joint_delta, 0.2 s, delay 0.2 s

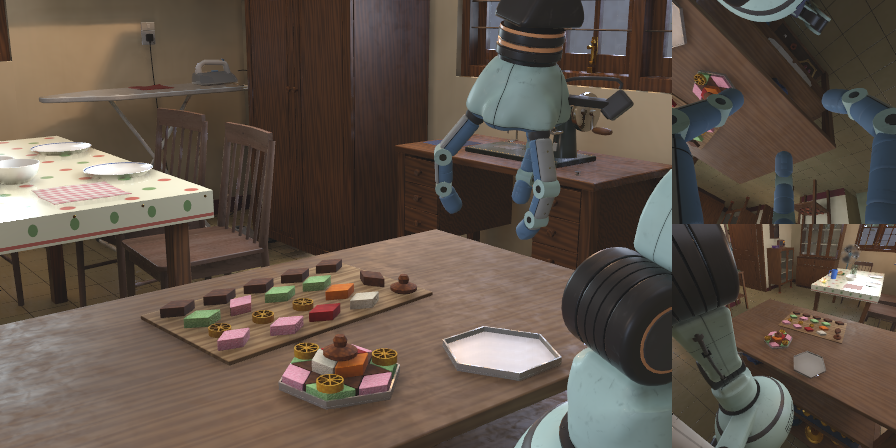R joints 35 -44 122 -6 91 -33, 93 -103 355, -11 -19 -98, 99 -3 -10, 75, tips 0 -47 146, 39 22 146, -39 22 147. Torso joints 154. Base. Camera 846 243 551, -78 -57 -25, -59 81 -1

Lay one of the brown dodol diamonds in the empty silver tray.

R580501506499479466505t500498500i503502500m497502500
